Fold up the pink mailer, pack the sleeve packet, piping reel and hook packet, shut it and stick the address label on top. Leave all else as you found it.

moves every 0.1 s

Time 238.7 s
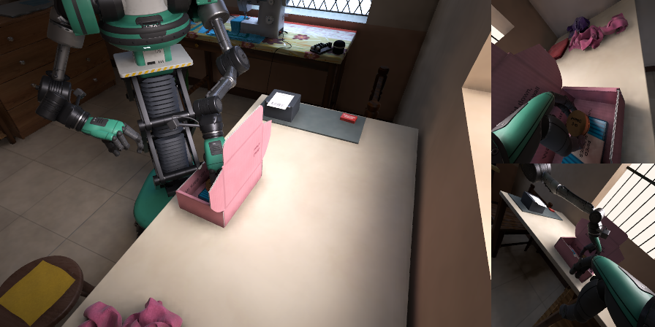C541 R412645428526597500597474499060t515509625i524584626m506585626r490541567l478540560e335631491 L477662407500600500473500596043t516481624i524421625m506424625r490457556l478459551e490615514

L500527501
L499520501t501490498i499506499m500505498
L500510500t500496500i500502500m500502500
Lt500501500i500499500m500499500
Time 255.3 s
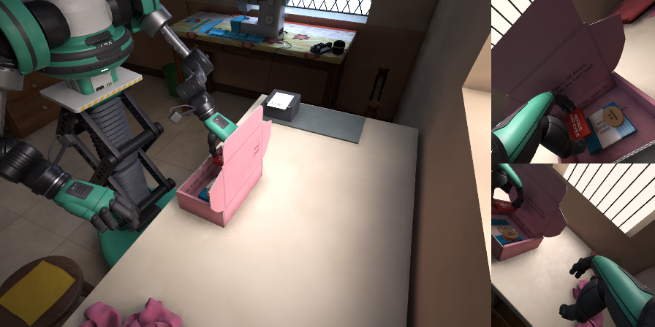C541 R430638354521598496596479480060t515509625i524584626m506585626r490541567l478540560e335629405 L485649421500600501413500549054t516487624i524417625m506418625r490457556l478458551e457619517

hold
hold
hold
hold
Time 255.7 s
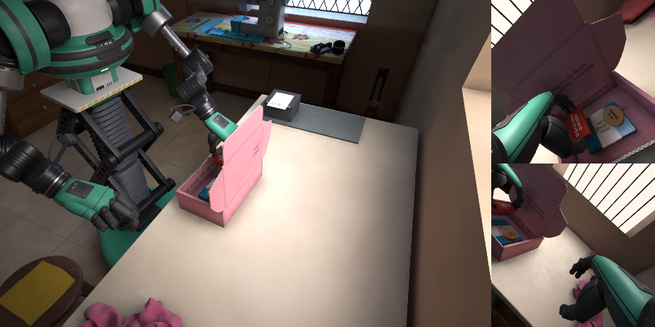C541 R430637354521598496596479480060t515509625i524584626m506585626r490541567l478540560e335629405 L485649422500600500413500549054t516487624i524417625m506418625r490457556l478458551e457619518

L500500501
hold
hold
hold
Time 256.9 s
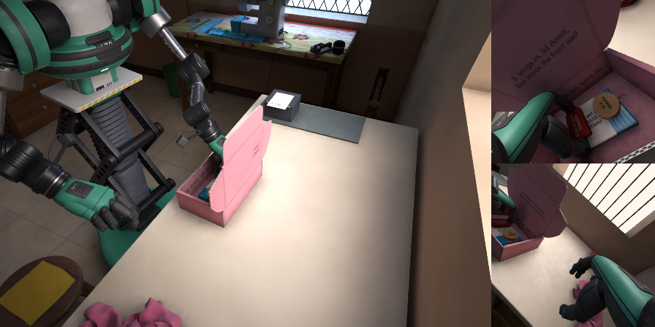C541 R430637354521598496596479480060t515509625i524584626m506585626r490541567l478540560e335629405 L486669422500600500413500549055t516487624i523417625m506417625r490457556l478458551e453624520

Lt500501500m500499500
Lt500502500i500498500m500498500
Lt500503500i500498500m500498500
Lt500508500i500494500m500494500r500501501l500501501
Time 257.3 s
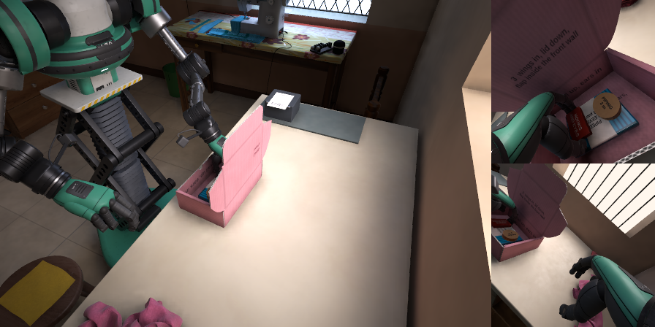C541 R430637354521598496596479480060t515509625i524584626m506585626r490541567l478540560e335629405 L486669422500600500413500549059t516489624i524414626m506414625r490457556l478458551e453624520

Lt499510500i500494500m500492500r500501502
Lt499511500i500497500m500493500r500502506l501502505
Lt499509500m500499500r500501504l501501504
Lr500503504l501502504
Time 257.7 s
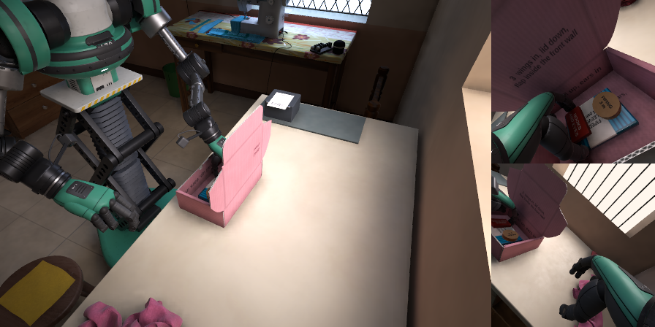C541 R430637354521598496596479480060t515509625i524584626m506585626r490541567l478540560e335629405 L486669422500600500413500549075t515499624i524410626m506408625r490459561l479461555e453624520

Lt499500500m500501500r500501506l500500504
Lt500492500i500502500m500502500r500500504
Lt501486500i500505500m500505500r500499499l500499499
Lt501487500
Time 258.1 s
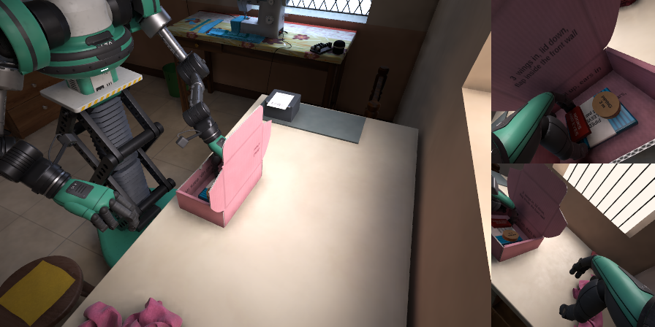C541 R430637354521598496596479480060t515509625i524584626m506585626r490541567l478540560e335629405 L486669422500600500413500549067t515494624i524412625m506411625r490460564l478460557e453624520

Lt501490500i500505500m500504500r500500497
Lt500493500i500503500m500503500r500500497l501499498
R502498502t500504500i500498500m500497500 L501499500t500497500i499500500m500502500l501499498
R511489511500501500500t500506500i500492500m500495500 L501488500t500498500i500499500m500501500r500499498l500499498e506496500
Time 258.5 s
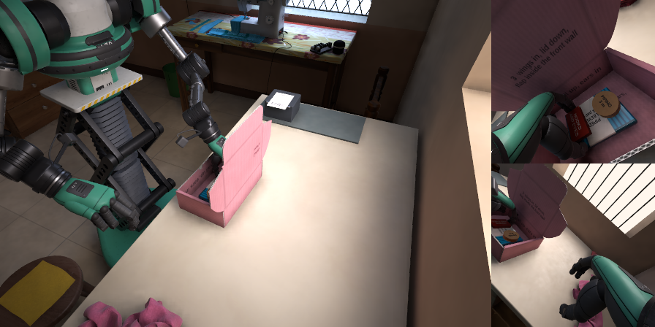C541 R430637355520598496596479479057t515511625i524583626m506583626r490541567l478540560e335629405 L486669422500600500413500549066t515493624i523414625m506411625r490460560l479459555e453624520

R522479522500503499500i500490500m500495500 L501474500t500499500e509493499
R527473527499503498500t500504500i500495500m500495500 L500460500t500504500i500497500m500499500r500500506l500502505
R527472528499503498500t500504500i500497500m500494500 L500455502499500500500t500497500i500503500m500503500
R526472528500503499500t500504500 L502465510493499503500t500491500i500509500m500509500
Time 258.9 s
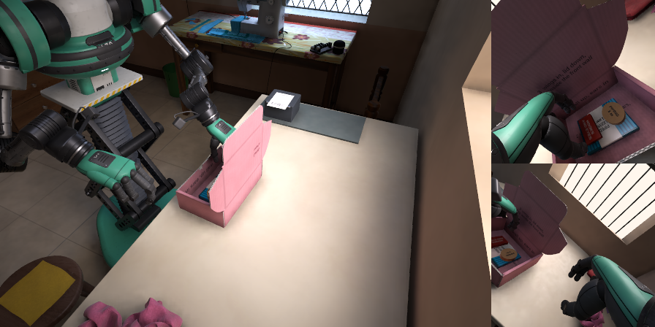C541 R442626366522597494594477475044t515517625i524575626m506576626r490541567l478540560e342629403 L486652423500600498413501549063t515491624i524414625m506413625r490460565l479461559e456621520

R526472528500504499500t500502499i500497499m500498499 L505479520487497505500t500488500i500512500m500512500
R527473528499504499500t501509499i499495499m500496499r500500498l501500498 L506487527484496507500t500500499i500502500m500504500
R527473528499503498500t500501500i499500500m500499500r499500500l501500500 L506488527483497507500t500496500i500502500m500502500r500500499
R527472528500503498500i500502500m500501500 L506488526483497506500t500499500i500503500m500502500r500501500
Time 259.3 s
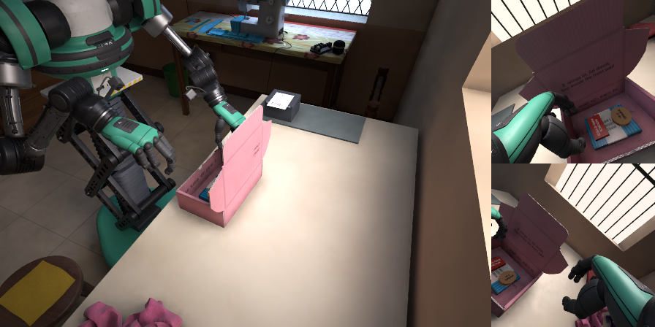C541 R453614378524597492592475470036t515522624i523573625m506573625r490540566l479539559e354628401 L488646432491596474410503544048t515484624i524421626m506421625r490459565l479461559e456624535

R525475525500503499500 L506488526483497506500t500496500i500505500m500505500
R515484516m500501500 L507489525483497507500i500501500m500501500r500500501e492501541
L508489524483497507500t500492499i500503499m500503499r500499499l500499499
L509489523483497506500t500500501i500501500m500501500r500499500l501500500
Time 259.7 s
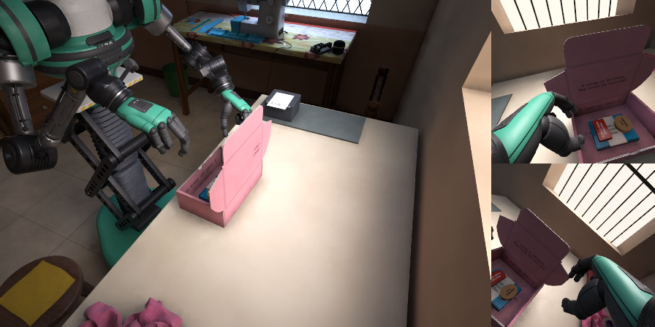C541 R459609383524597491591475468040t515520624i524574625m506575625r490541566l479540560e364626400 L492641442483585450408504538039t515479624i524426625m506425625r490459565l478461559e452625552

L510490522483497506500t500496500i500504500m500503500r500500499
L512490522483497507500t500502500i500500501m500500501r500500501l500500501
L514490521483496507500t500501500i500499500
L516491520483496506500
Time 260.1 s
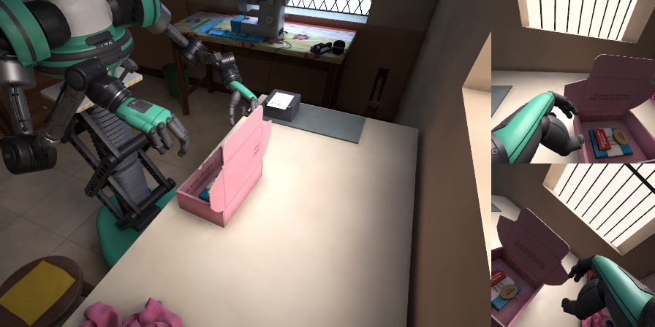C541 R459609383524597492591474468040t515520624i524574625m506574625r490541566l479540560e364626400 L497636451479568430405504532039t515480624i524426626m506425626r490459566l479461560e447624566

L517491519483497506500
L517491518483497507500
L517491518483497507500
L518492518483497506500
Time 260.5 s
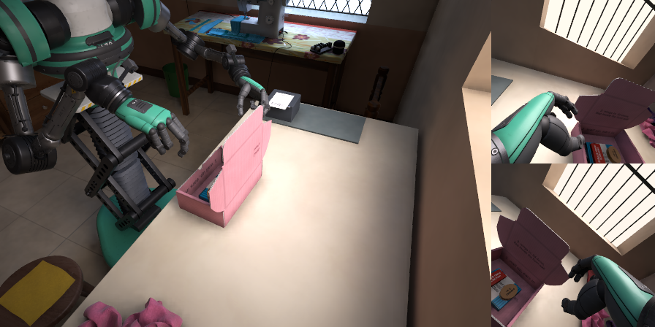C541 R459609383524597492591474468040t515520624i524574625m506574625r490541566l479540560e364626400 L505631458476546414404501527040t515481624i524426625m506425626r490459566l479461560e444622574

L517492517484497506500
L511494511490497504500
hold
hold
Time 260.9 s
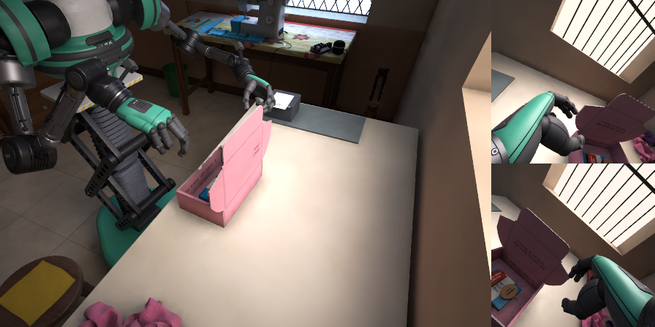C541 R459609383524597491591474468040t515520624i524574625m506574625r490541566l479540560e364626400 L509629461477534409403500524040t515481624i524426625m506425626r490459566l478461560e443620577

hold
hold
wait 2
R500499499 L499499500
hold
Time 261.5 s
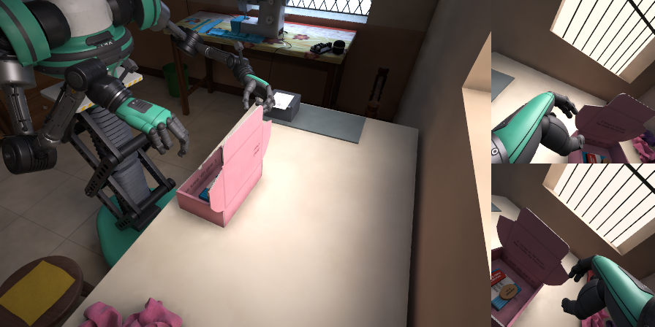C541 R459608383524597491591474468040t515520624i524574625m506574625r490541566l479540560e364626400 L508629461477534409403500524040t515481624i524426625m506425626r490459566l478461560e443620577

hold
hold
R515493514500503500500 L510500495
R529486528500506500500i500501500 L521499489
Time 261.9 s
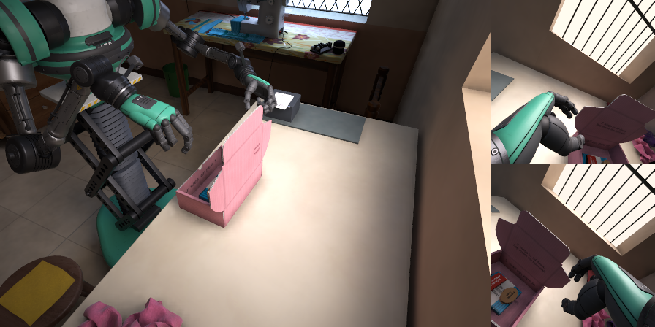C541 R463607387524597491590474466040t515520624i524574625m506574625r490541566l479540560e366625400 L511628460477534409403500524040t515481624i524426625m506425626r490459566l478461560e444620576

R538484531499506499500i500500501e543491511 L527500487
R541485528499506499500t500501500i500499500m500499500 L526501488
R543486523499505498500t500504500r500500499l500500499 L515500493500499500500
R544487519499505497500t500501500i500498500m500498500l500499500e535479506 L504499497
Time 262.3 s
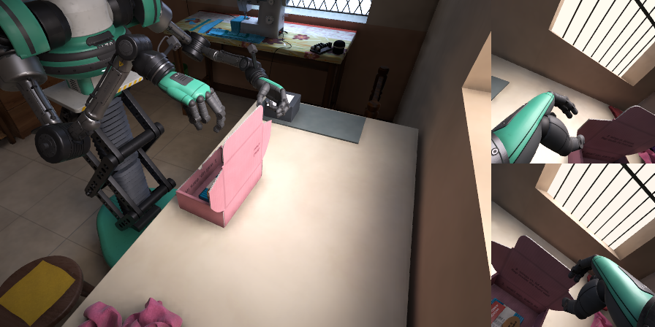C541 R481601397524596488587473459037t515522624i524574625m506574625r490540566l479539559e385620405 L519629455477534409403500524040t515481624i524426625m506425626r490459566l478461560e450621568

R545489518499504497500t500503500i500498500e529472495
R543492516499504497500i500499500e524469491
R532504510499503498500t500501500e514482496
R519516505500502498500t500504499i500498500m500498500l500501499e503498502
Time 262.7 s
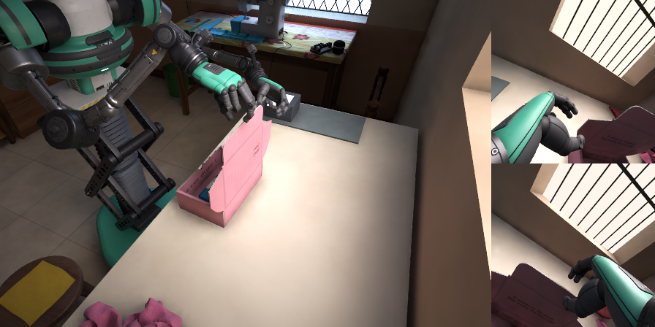C541 R497600403526595485584470455034t515523624i524572625m506572625r490540566l479539560e395609403 L519629455478534409403500524040t515481624i524426625m506425626r490459566l478461560e450621568

R507525502t500502500l500501500
R501525501500500499500t500504500i500496500m500496500
R499516500i500496500m500496500l501500500
Rt500503500i500496500m500496500
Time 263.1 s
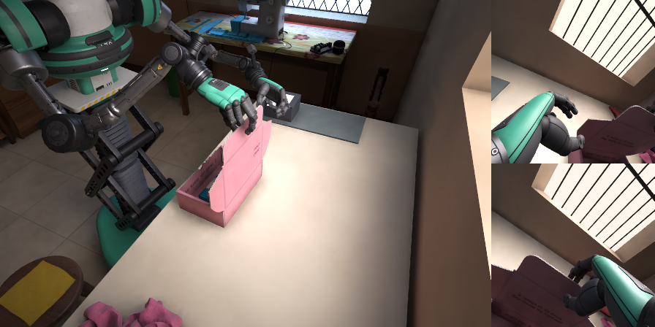C541 R498608403527595485583469454025t515527624i524568625m506568625r490540566l479539559e393613404 L519629455478534409403500524040t515481624i524426625m506425626r490459566l478461560e450621568

R500501500t500499500i500498500m500499500
Rt500504499i500498500m500498500
Rt500501500
Rt500503500i500496500m500496500
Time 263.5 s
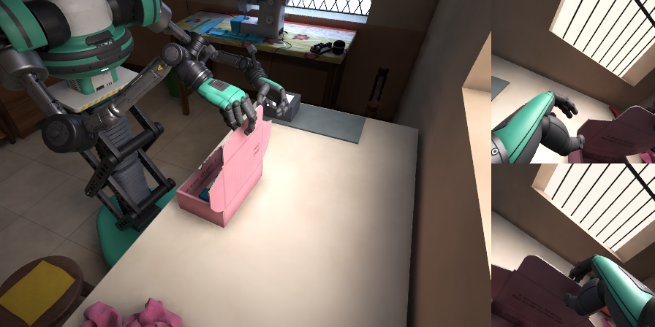C541 R498608403527595485583469454021t515529624i524565625m506565625r490540566l479539559e393613404 L519629455478534409403500524040t515481624i524426625m506425626r490459566l479461560e450621568

Rt500502500i500496500m500496500 L500499500
Rt500503500i500496500m500496500
Rt500503500i500495500m500495500
Rm500495500
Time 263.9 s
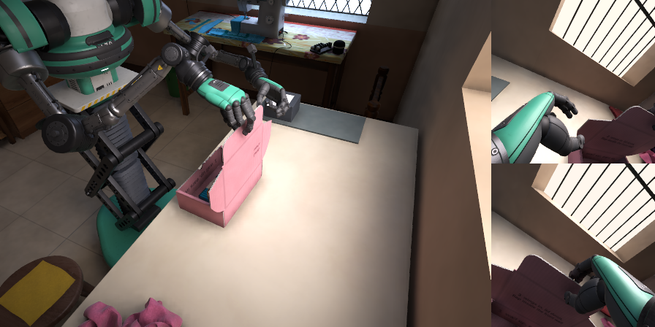C541 R498608403527595485583469454012t515533624i524560625m506560625r490540566l479539559e393613404 L519628455478534409403500524040t515481624i524426625m506425626r490459566l478461560e450621568

Rt500503500i500495500m500495500
Rt499503500i500495500m500495500
Rt499503500i500495500m500495500
Rt500503500i500495500m500495500
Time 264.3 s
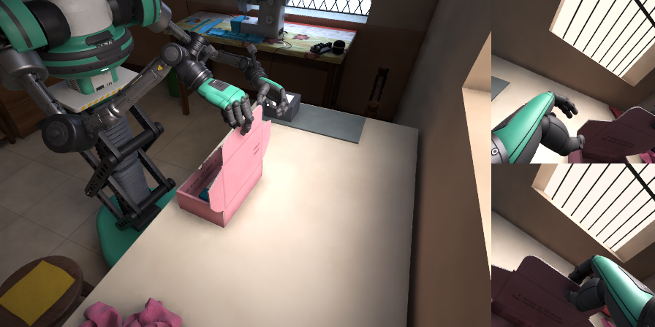C541 R498608403527595485583469454003t515536624i524554626m506554625r490540566l479539559e393613404 L519628455478534409403500524040t515481624i524426625m506425626r490459566l479461560e450621568

Rt500504500i500496500m500496500
Rt500501500i500498500m500499500
Rt501505498i499497498m500498498
Rt501510496i498495497m499495496r500500497l500500497
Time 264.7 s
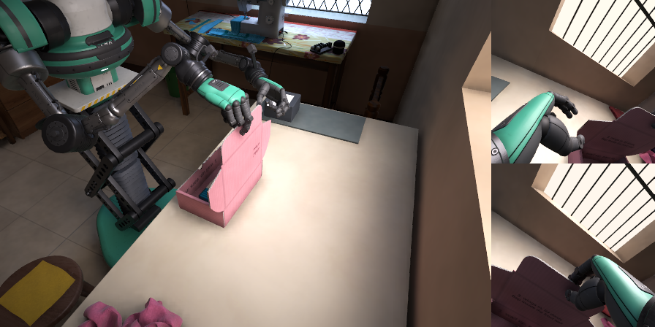C541 R498608403527595485583469454000t515537624i524552625m506552625r490540565l479539559e393613404 L519628455478534409403500524040t515481624i524426625m506425626r490459566l478461560e450621568

Rt502514495i498494497m499493496
Rm499494497r500500497
Rr500500497l501501498
Rt501512496l501501498
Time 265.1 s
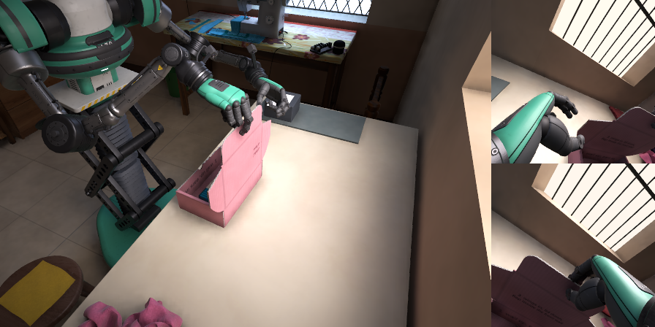C541 R498608403527595485583469454000t515538624i524552625m506552625r490540561l479540556e393613404 L519628455478534409403500524040t515481624i524426625m506425626r490459566l478461560e450621568

Rr500500497l501501498
Rr500501497l500500498
hold
Rr500501497l500500498
R498499500499500499500
R492501504496500493500
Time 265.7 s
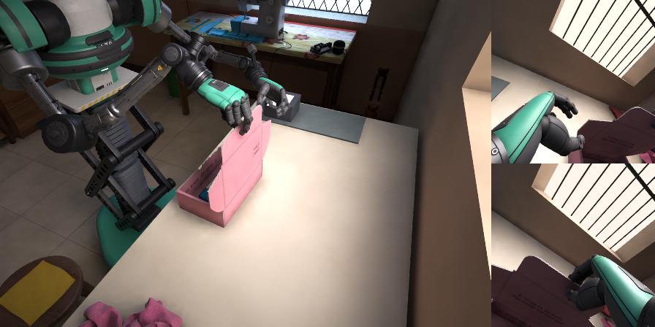C541 R498608403528595485583468454000t515538624i524552625m506552625r490541557l478541552e392613404 L519628455478534409403500524040t515481624i524426625m506425626r490459566l478461560e450621568

R485504508493500487500r500501499l500501499
R484507508492500484500
R486509507492500484500
R489511506492500485500
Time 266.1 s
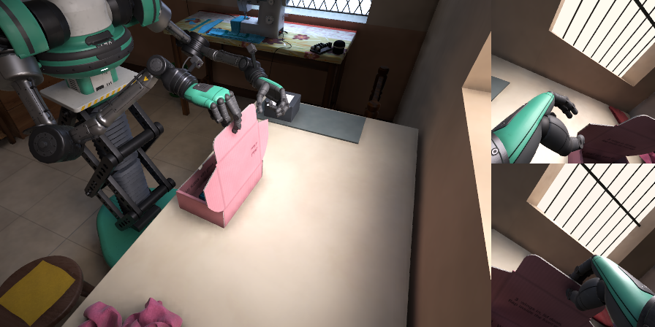C541 R493609406547584474574446459000t515539623i524552625m506552625r490542556l478542551e380622404 L519628455478534409403500524040t515481624i524426625m506425626r490459566l479461560e450621568

R491514505492500485500
R493516504492500485500
R494519503492500485500t501508497i498491497m500492496r500501500
R495521502492500484500e473514508
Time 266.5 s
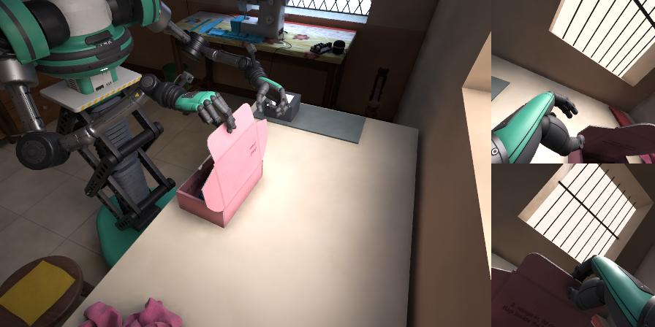C541 R489611408565567465559426467000t515542622i524555626m506554626r490542556l478542551e368628406 L519628455478534409403500524040t515481624i524426625m506425626r490459566l478461560e450621568

R496524502491500484500t502508497i498491496
R498525501491500485500
R499525500492500485500
R500527500492500485500
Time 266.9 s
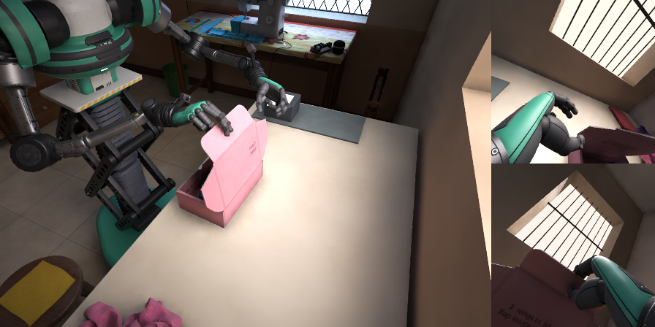C541 R487616409579544457538410478000t515544621i525556626m506556626r490543556l478542551e360633411 L519628455478534409403500524040t515481624i524426625m506425626r490459566l478461560e450621568

R502531499492500486500
R504533498492500486500t501504499i497488496m499488495
R506528497493499486500t501506498
R505519498495499492500t501510496i497490497m499489495
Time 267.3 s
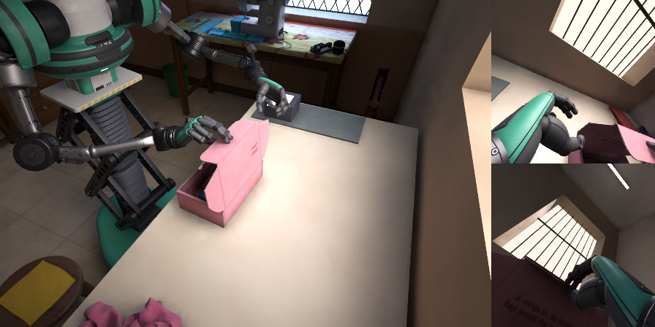C541 R488623409586519452516402490002t516541623i525557626m507558627r490543556l478542551e360634412 L519628455478534409403500524040t515481624i524426625m506425626r490459566l478461560e450621568

Rt501508497i498492498m499491497
Rt500502499i499496499m500496499
Rt500499500i500499499m500499499
Rt500498501i500499499m500499499
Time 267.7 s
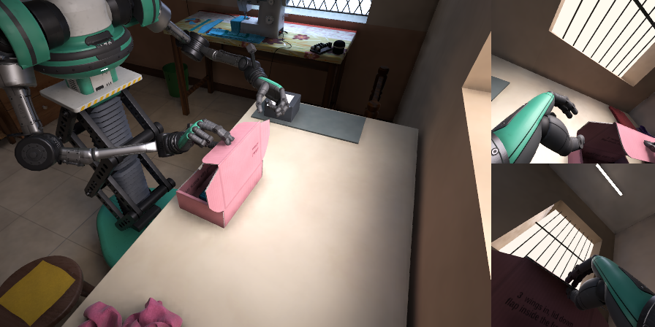C541 R488625409586515452513401492006t516541622i526561627m507562628r490543556l478542551e361634412 L519628455478534409403500524040t515481624i524426625m506425626r490459566l478461560e450621568

R502507500501499502500t500497501i499499499m500499499
R502505500t500497500m500498498
Rt500497500i499499499m500499498
Rt500499500i499498498
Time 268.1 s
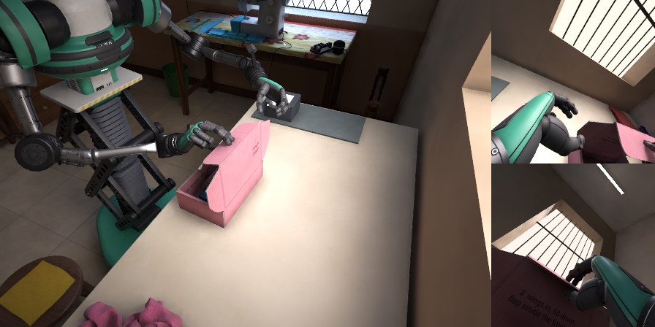C541 R488626408587516453514401492012t515538623i526565627m507565628r490543556l478542551e361634412 L519628455478534409403500524040t515481624i524426625m506425626r490459566l478461560e450621568

Ri499497498m499497498
R501503500i499496498
R499502501501500502500t500497500i499499498m499499498r500499502l500499501
R487500506503500505500t500493501i499500498m500500498r500497503
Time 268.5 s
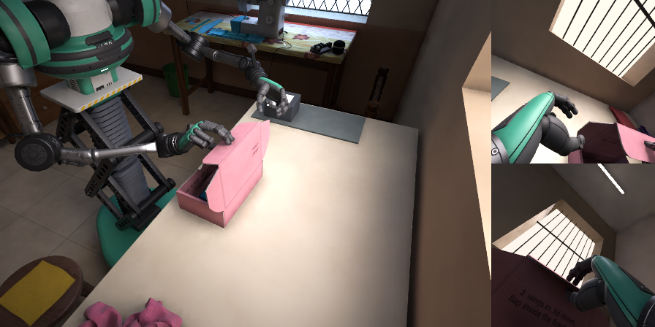C541 R488626409586517453515402492014t515537623i525566626m506566626r490543557l478541551e360634412 L519628455478534409403500524040t515481624i524426625m506425626r490459566l478461560e450621568

R474497510505500509500i498498499m500498498r500497504l501498505 L500500500
R469495505508498511500t500492501i498500499m500500498r500499506l501499503
R472494497511496511500t500494500r500500505
R478496489513494510500t500495500i499502499m500501499r500500504l500500502
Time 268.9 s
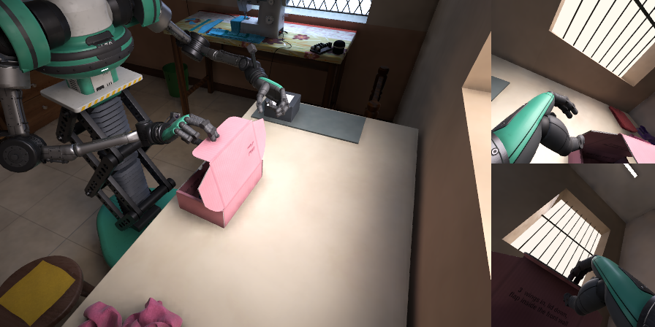C541 R477624411584534459529406481025t515528624i523567624m506568624r490540563l479540555e347634412 L519628455478534409403500524040t515481624i524426625m506425626r490459566l478461560e450621568

R483498483514492509500t500496500i500502500m500502499
R486498480515492508500i500502500r500500502e478482473
R486498479515492508500t500498500i500502501m500501500l500500502e481476469
R486498478516492508500i501501501e481472467
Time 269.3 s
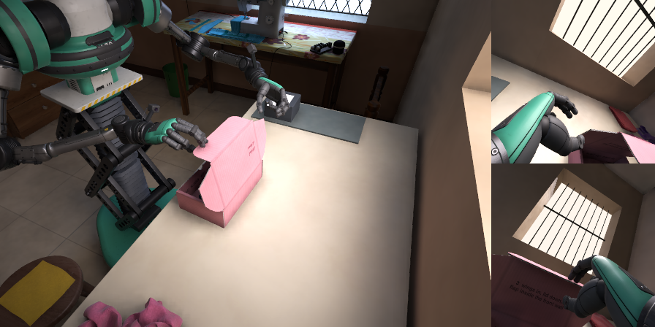C541 R470624404583551478543416467032t515524624i523570624m506572624r490540566l478539557e337627402 L519628455478534409403500524040t515481624i524426625m506425626r490459566l478461560e450621568

R487499478516491508500t500498500i501502501l500500502e482467467
R487499478516491508500m500498500e483463468
R488499478515492508500t500498500m500499500l501500501e485459469
R489500477515492508500i500501500m500498500
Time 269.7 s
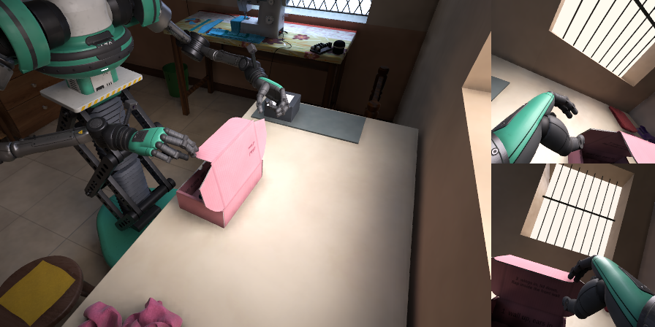C541 R464623396578563502557431456035t515522624i524572626m507573625r490540566l478539559e329612388 L519628455478534409403500524040t515481624i524426625m506425626r490459566l478461560e450621568

R491500477516492508500m500499500
R493500476517494506500m500500501
R494502476518496504500t500499500i500501500m500501500
R497503475519498503500m500501500
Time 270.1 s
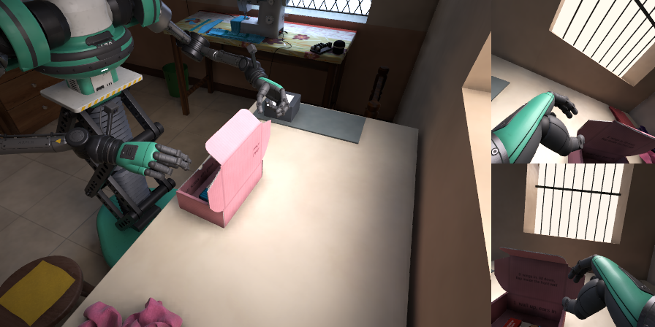C541 R460624387571566525567448447036t515522624i524573625m507572625r490540566l479539559e326597380 L519628455478534409403500524040t515481624i524426625m506425626r490459566l478461560e450621568

R499503475519498503500t500499500m500501500
R500503476517498502500
R500503477516499502500t500499500
R500503479515499502500m500501500
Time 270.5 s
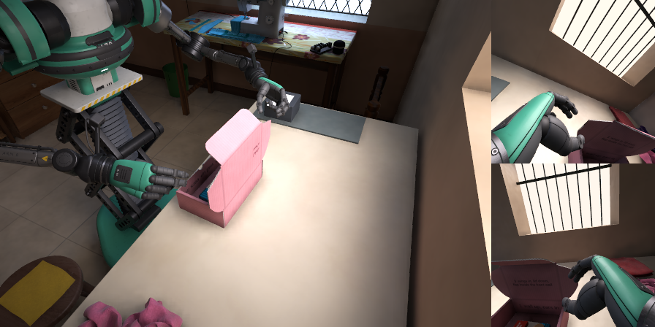C541 R460625378568558544570466437037t515521624i524573625m507573625r490540566l479539559e328587376 L519628455478534409403500524040t515481624i524426625m506425626r490459566l479461560e450621568

R500502480514499501500
R500503480514499502500t500499500i500501500
R501505479516498503500e516486494
R505505477517498502500
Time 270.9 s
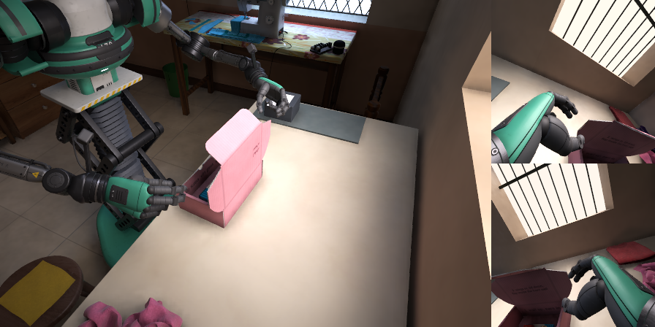C541 R460626369566548558572482433039t515520624i524574626m507574625r490540566l479539559e334579373 L519628455478534409403500524040t515481624i524426625m506425626r490459566l479461560e450621568

R515507474518499502500
R526506471518501502500
R522504480512501501500
hold
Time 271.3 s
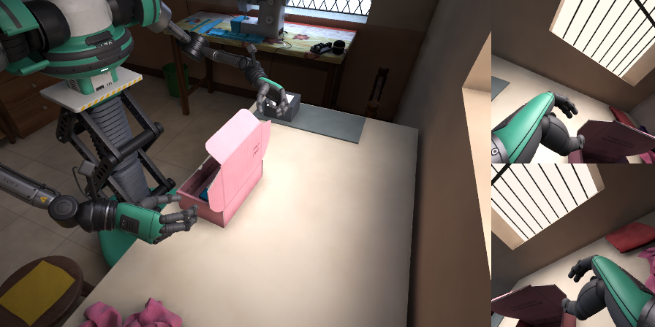C541 R468628359564534568573500431039t515520624i524574626m507574625r490540566l479539559e347580371 L519629455478534409403500524040t515481624i524426625m506425626r490459566l478461560e450621568

hold
hold
hold
hold
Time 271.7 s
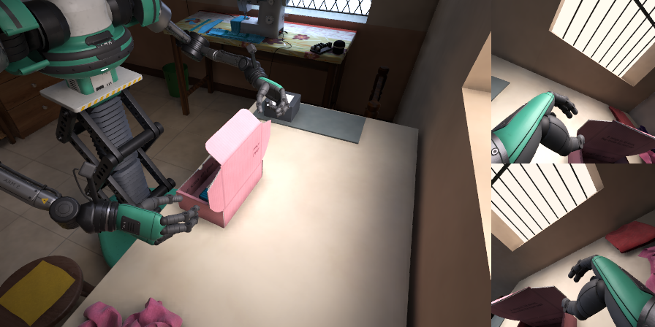C541 R468628359565534568572500431039t515520624i524574626m507574625r490540566l479539559e348580371 L519628455478534409403500524040t515481624i524426625m506425626r490459566l478461560e450621568

hold
R501501499
hold
hold
